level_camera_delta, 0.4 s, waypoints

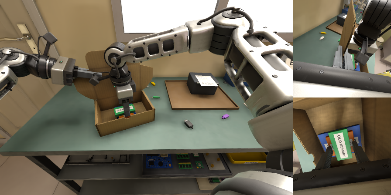R -85 315 337, 0 100 0, -35 0 94, 52. L -173 187 372, 88 34 33, 36 0 -93, 2. Base. Head -28 38. Camera 1140, 0 61 79, 100 0 0

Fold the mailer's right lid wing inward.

R500480500500500500500 L501500500499500500498 B500500500 E501500
